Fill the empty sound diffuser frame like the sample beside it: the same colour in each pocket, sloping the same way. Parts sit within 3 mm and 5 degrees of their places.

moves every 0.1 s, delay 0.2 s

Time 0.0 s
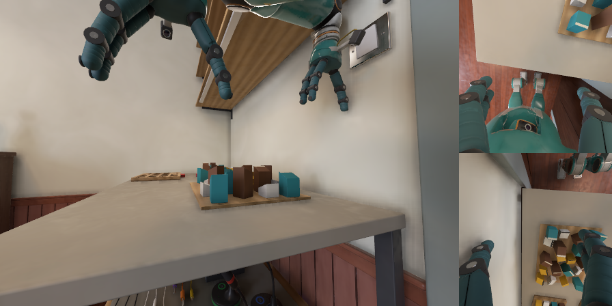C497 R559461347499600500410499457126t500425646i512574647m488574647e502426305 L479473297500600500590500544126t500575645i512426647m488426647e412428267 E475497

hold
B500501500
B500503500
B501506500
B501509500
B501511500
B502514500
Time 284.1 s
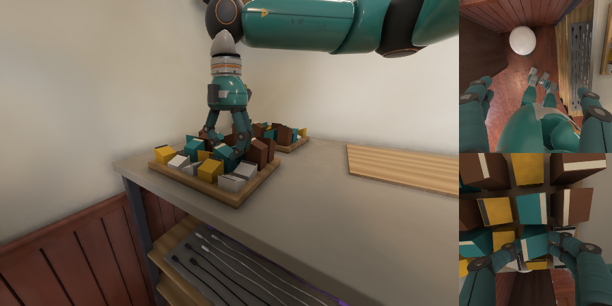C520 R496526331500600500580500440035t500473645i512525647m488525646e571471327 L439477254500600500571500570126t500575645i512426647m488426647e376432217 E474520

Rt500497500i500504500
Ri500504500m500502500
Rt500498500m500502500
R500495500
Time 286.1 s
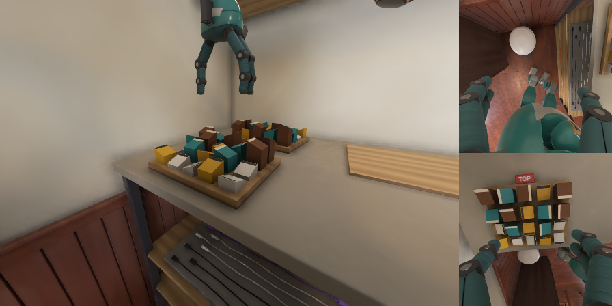C520 R493492341500600499580500440119t500431646i512568647m488567647e565452327 L439477254500600500571500570126t500575645i512426647m488426647e376432217 E474520

Rt500497500
Rt500498500m500501500
hold
hold
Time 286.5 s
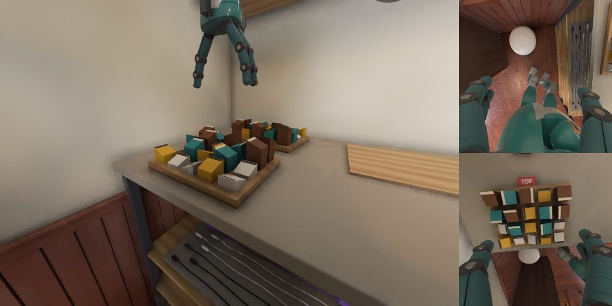C520 R493490342500600500580500440126t500424646i512574647m488573646e563451327 L439477254500600500571500570126t500575645i512426647m488426647e376432217 E474520

hold
hold
hold
hold
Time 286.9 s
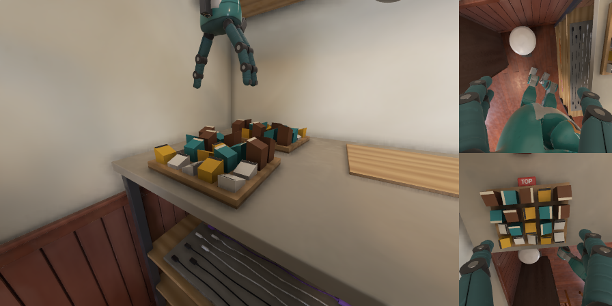C520 R493490342500600500580500440126t500425646i512574646m488574646e564451327 L439477254500600500571500570126t500575645i512426647m488426647e376432217 E474520

hold
hold
hold
hold
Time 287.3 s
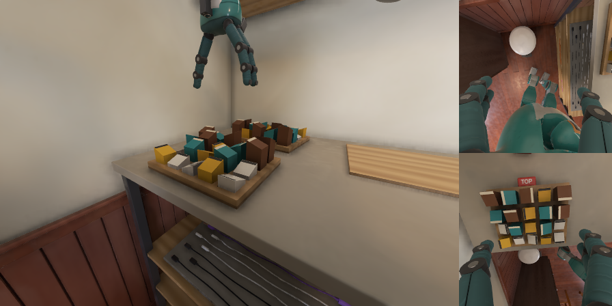C520 R493490342500600500580500440126t500425646i512574646m488574646e564451327 L439477254500600500571500570126t500575645i512426647m488426647e376432217 E474520

done
